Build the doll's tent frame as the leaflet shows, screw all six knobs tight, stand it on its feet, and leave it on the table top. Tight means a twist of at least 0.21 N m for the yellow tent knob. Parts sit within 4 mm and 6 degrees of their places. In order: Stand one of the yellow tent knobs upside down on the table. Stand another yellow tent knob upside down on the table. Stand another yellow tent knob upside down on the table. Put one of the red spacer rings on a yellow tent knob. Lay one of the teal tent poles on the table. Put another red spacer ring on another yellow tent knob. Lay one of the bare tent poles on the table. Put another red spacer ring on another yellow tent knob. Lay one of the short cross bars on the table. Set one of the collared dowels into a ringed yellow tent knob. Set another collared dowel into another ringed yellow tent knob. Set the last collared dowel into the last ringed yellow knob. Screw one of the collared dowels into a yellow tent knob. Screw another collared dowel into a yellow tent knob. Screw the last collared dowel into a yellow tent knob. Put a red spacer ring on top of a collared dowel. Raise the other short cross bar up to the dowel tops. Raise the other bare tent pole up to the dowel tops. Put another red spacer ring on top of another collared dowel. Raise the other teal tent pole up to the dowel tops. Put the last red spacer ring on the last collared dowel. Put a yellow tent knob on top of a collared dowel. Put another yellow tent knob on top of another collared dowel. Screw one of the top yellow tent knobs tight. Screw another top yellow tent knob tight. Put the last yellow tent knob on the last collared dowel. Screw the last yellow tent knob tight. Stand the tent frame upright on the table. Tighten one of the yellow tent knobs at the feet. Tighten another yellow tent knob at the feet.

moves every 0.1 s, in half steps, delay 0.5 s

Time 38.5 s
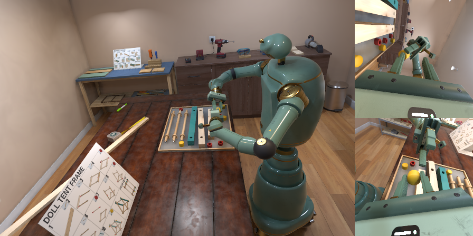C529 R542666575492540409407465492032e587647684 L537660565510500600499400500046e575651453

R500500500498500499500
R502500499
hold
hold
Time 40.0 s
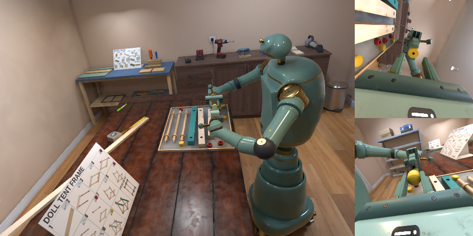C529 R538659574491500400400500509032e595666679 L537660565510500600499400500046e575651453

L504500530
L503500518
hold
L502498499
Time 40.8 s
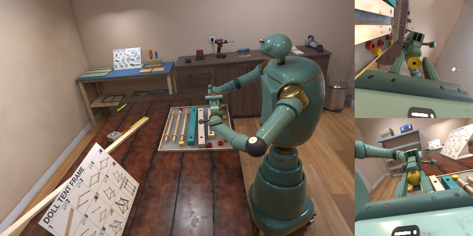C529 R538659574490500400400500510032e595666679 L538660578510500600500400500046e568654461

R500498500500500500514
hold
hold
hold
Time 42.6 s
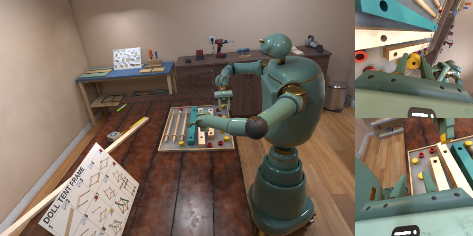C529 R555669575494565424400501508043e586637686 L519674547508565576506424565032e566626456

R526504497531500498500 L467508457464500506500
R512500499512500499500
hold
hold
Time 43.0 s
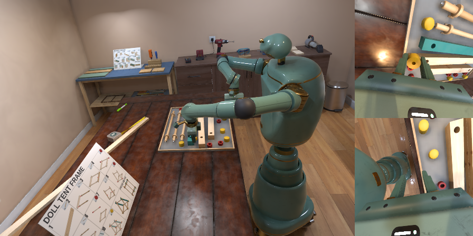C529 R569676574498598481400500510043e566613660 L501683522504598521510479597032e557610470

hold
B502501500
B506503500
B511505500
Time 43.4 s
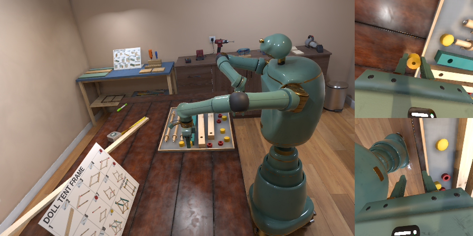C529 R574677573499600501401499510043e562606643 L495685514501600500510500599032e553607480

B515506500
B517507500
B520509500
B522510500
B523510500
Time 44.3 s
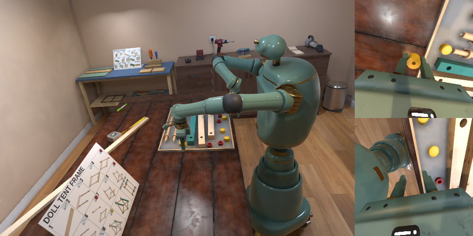C529 R565677570499600500401499510043e553606640 L486684512500600499510501599032e545607477

B516507500
B512505500
B508503500
R502498501
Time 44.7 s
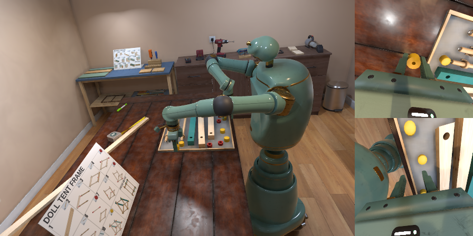C529 R555677567500600500401500510043e543606636 L476685508501600499510500599032e535607473

hold
hold
hold
hold
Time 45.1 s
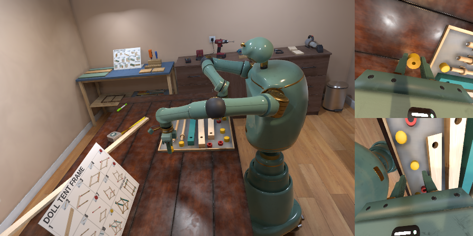C529 R547677564500600501401500510043e536606634 L469685506501600500510500599032e528607471

R502524499
R502546499
R502556499
R499550498
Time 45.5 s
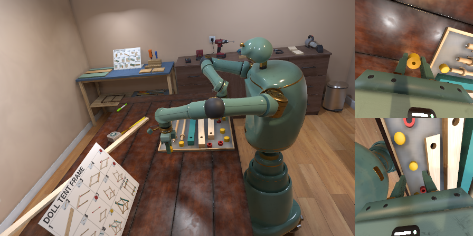C529 R547676564499600500401499510043e535606634 L468684506500600499510500599032e527607471

R502530499
R502510499
hold
hold
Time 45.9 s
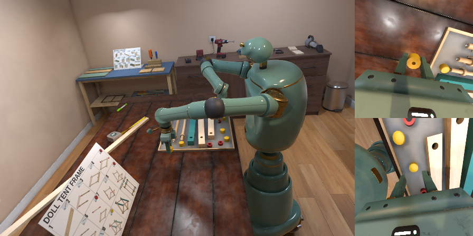C529 R547682564500600501400500510043e534609633 L468685506500600499510500599032e527607471

hold
hold
hold
R499498502
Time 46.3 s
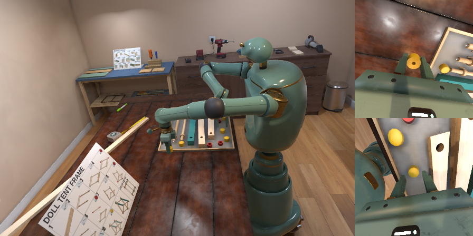C529 R547689564499600500400499510043e533613632 L468685506501600499510500599032e527607471

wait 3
R502512499 L501526498
R502526499500498500500 L499554496500498500500
R500532500 L499566496
R500528500 L499558498
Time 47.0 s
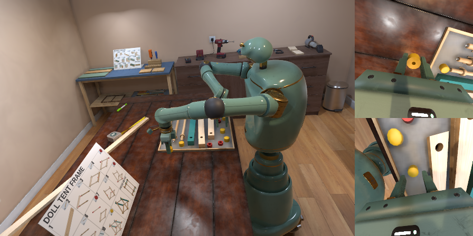C529 R547688564500600500400499510043e533613632 L468685506501600499510500599032e527607471

R502526501 L502544499
R502524499 L502530499
L502516499
R500504500
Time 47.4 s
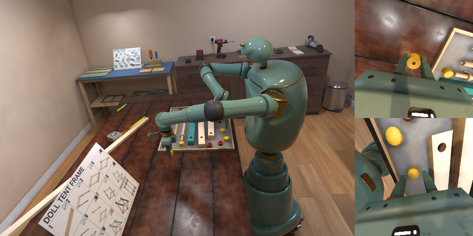C529 R546693564500600501400500509043e533616632 L468694505501600499509500600032e525612471

hold
hold
R502500499500500500460 L500502500500500500510
R502498499500500500460
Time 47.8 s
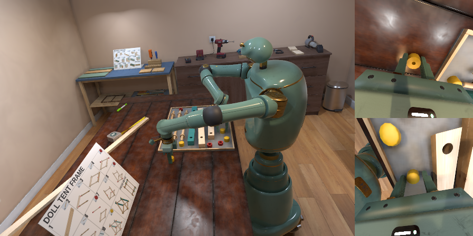C529 R547698564500600501400500509043e532618631 L468701505501600499509501600032e525616472

R500498500500500500468
hold
hold
hold
hold
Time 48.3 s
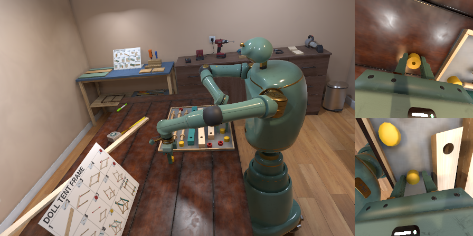C529 R547698564500600501400500509032e532619631 L468701505500600499509501600042e525617472

R502466499 L502472499
R498432501496500499500 L505444505504500499504
R484416500478500502500 L525428528522500498500
R464420498454500505500 L547430555545500496500
R445432495425500507500 L564438580565500494500
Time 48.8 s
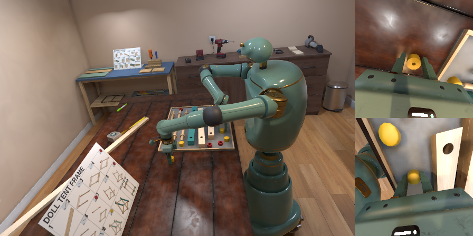C529 R547698564500600501400500509032e532619631 L468701505500600499509501600042e525617472

R428444495406500506500 L576446593578500490500
R420448498398500508500 L579448596582500489500
R419446500397500510500 L578444592583500491500
R422442503397502510500 L576444587581500492500e540566449
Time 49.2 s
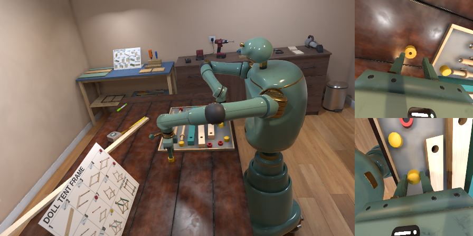C529 R544684564498599489400499509032e534613637 L471690509501599510509490599046e527612468

R422442510401502511500 L575444581579500492500e535570463
R429450514413504510500 L575442581581500492500e536582471
R442460514427504508500 L574440579583500491500
R465476510454504505500 L564448565571500493500
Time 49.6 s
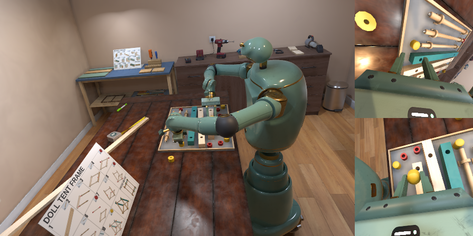C529 R530672563495572431400501508032e549629668 L486679528506580560507440579046e535618451

R485490504 L551460548556498493500
L531474529534498495500
L513490511516500498500
hold
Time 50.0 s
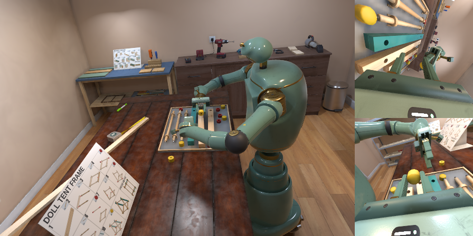C529 R515661564492515401400500508032e565655675 L502667546509535593503406534046e543632443

hold
hold
L502498522
L504496543
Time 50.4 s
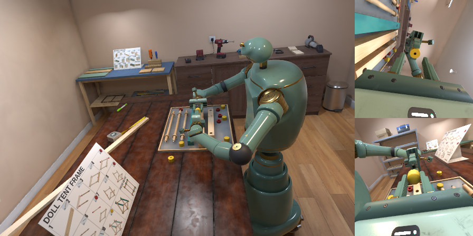C529 R512659565491501400400500509032e568665671 L511660556510502600499400502046e547648443

L505498546
L505500540
L505500534
L504498530
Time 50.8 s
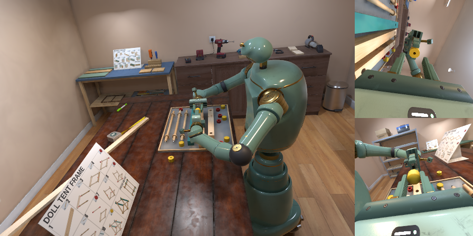C529 R512659565491501400400500509032e568665671 L511660556510500600499400501046e548649443

L503498518
hold
hold
L502498499500500500460
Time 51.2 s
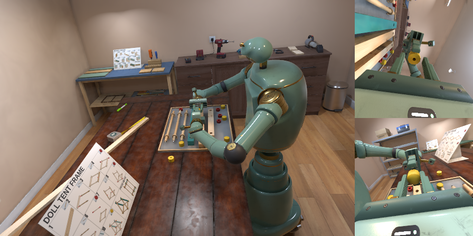C529 R512659565491501400400500509032e568665671 L512660565510500599499400500046e543651449

L502498501500500500460
L502500501500500500468
L502500499
R500498500500500500514
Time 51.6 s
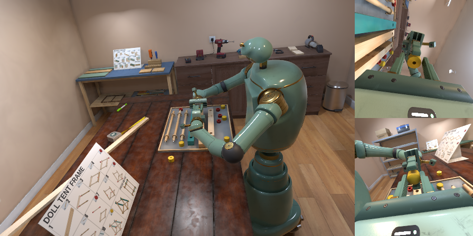C529 R512659565491501400400500509032e568665671 L512660568510501600499400501046e541652451

hold
hold
R502500499
hold
hold
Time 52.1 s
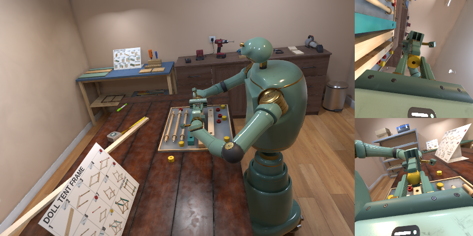C529 R512659565491501400400500509032e568665671 L512659568510500600499400500032e541652451

hold
R507502525503500497497 L498500469498500501500
R516506543509500489500 L492504436492500502500
R531516529533504468500 L486516404474500503500
R540528508555508445500 L479528388457502504500
R541532499562516439500 L476532384449502504500
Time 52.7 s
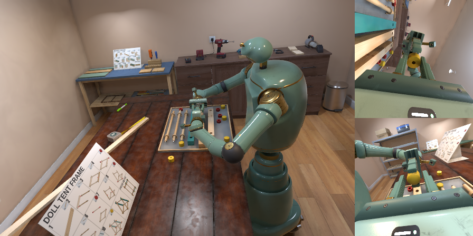C529 R512659565491501400400500509046e568665671 L512660568510500600499400501032e541652451

R539532499562522441500 L475532389450500506500
R544530500565528442500 L475532382448500506500
R544530502568536446500 L475532376445502505500e525444476
R545530504571546451500 L472534371441500504500
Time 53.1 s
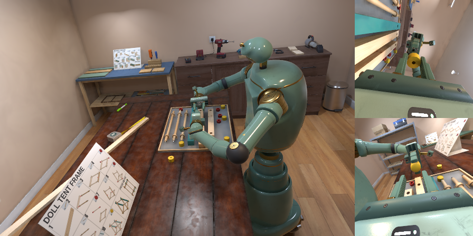C529 R515661571490513401401510511043e570658677 L510661557509509599500400509032e546646444

R545528506572552455500 L471534369441500504500
R547526505574556460500 L471532367441500506500
R547522505572558469500 L473530366441500506500
R543516505565554480500 L472530363441500504500
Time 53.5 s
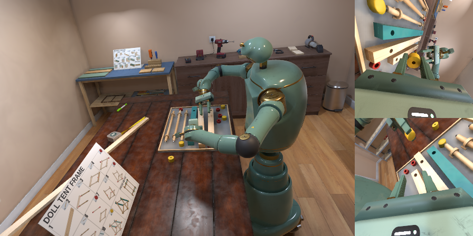C529 R524668571493558419416540537043e561634679 L505668532508543590504410543032e553631435

R537512504553542487500 L472528364443500504500e497476503
R523506502533526493500 L470526365441500506500e493472506
R511502501514510498500 L472524364441500506500e493478506
L477520380447500504500
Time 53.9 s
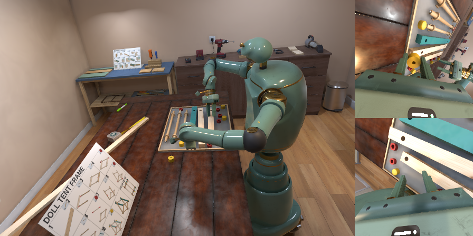C529 R533674572496592461451532581043e547616664 L500675505507575565507434575032e557623432

L482516405457500504500
L487510439472500504500
L495502474
hold
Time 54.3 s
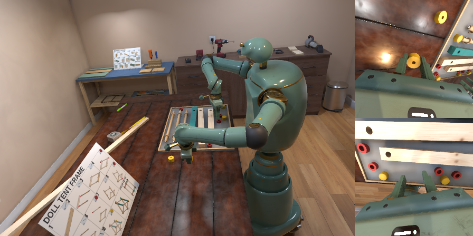C529 R540677573500600499482500598043e538605644 L494681476504595530508469595032e558618431

L500498500
L500500500
hold
hold
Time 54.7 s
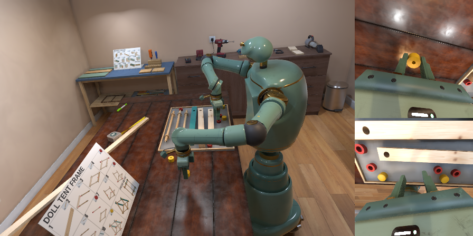C529 R540677573499600501483499599043e538605643 L490684455501600501509499600032e557617432

B500501500
B498506500
B494515500
B491524500
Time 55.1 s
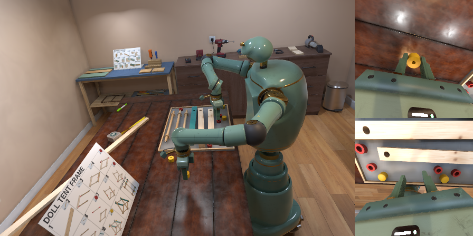C529 R540677573499600501483499599043e538605643 L490684455501600500509500600032e556617432

B488531500
B486535500
B485537500
B485537500
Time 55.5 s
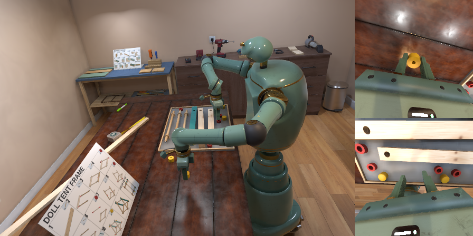C529 R540677573500600500483500599043e538605642 L490684454501600500509500600032e557617431

B486535500
B489529500
B492522500
B495513500
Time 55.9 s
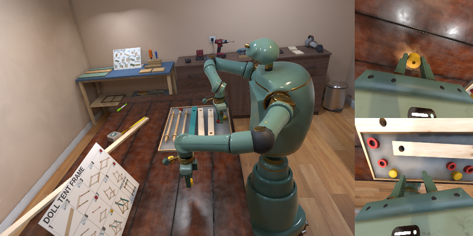C529 R545677557500600501483499599043e543605625 L494684439501600500509500600032e562617414

hold
hold
hold
hold
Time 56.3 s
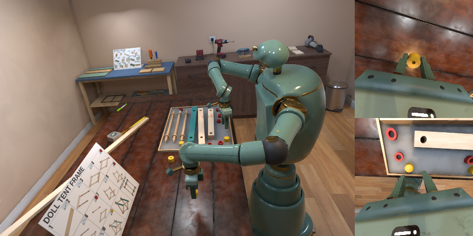C529 R549677544499600501483499599043e546605615 L498685425501600500509500600032e565617404

hold
R502522499
R502546499
R501554498500502500500
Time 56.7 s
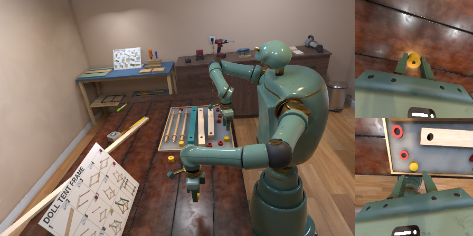C529 R549677541499600501483499599043e547605611 L499684423501600500509500600032e566617400

R501548498
R502530499
hold
hold
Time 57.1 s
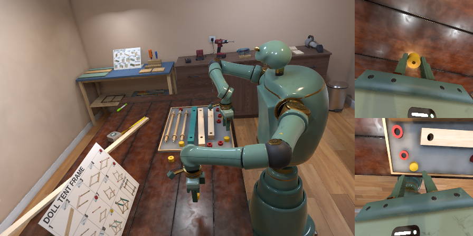C529 R549679541499600501483499599043e547606611 L499684423501600500509500600032e566617400

hold
hold
R500512500 L499526502
R501526502 L497554503
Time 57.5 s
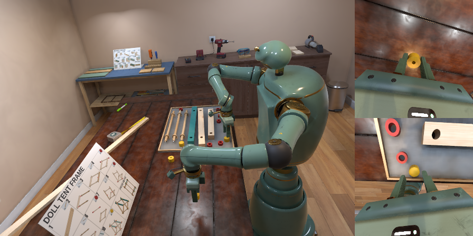C529 R549688541500600501484499599043e545612609 L499684423501600500509500600032e566617400

R501532502 L496564501499502498500
R500528500 L500556500
R500526500 L502544501
R502524499498500501500 L502530499
R502514501 L500514500
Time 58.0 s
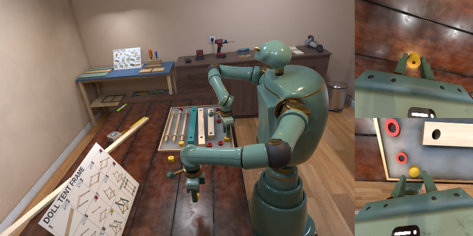C529 R550689541499600501484499599043e545613609 L499686423501600500509500600032e565617401

R501506502
R500500500
hold
R500498500500500500460 L500504500501500502510
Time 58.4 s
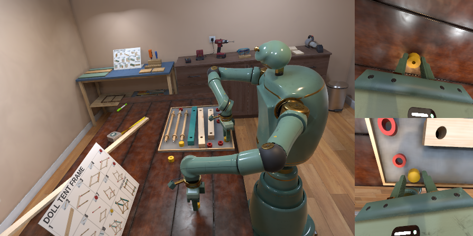C529 R549696541500600501484499599043e544617609 L498699423502600499510500600032e562622402

R500500500500500500460
R500500500500500500466 L500504500500500500500
hold
hold
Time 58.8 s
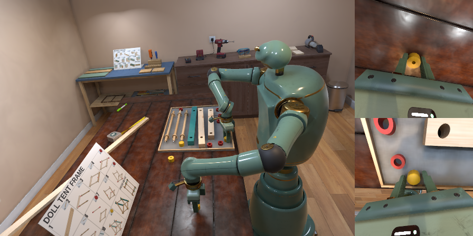C529 R549698541499600500484500599043e544619609 L498700423502600499510500600032e562622402

hold
R500470500 L502466499
R500442500498498501500 L502436508504500499504
R493424498488490501500 L511430547520500498500
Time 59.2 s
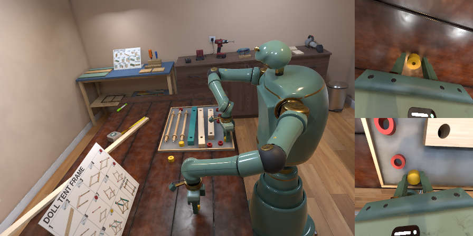C529 R549698541500600500484500599031e544619609 L498701423501600499510500600042e562622402

R482422495476480503500 L519440590538500495500
R468438490457462510500 L525452618548500495500
R459458487441450519500 L526462630554500493500
R454466486431446528500 L530464635559500494500e503512497
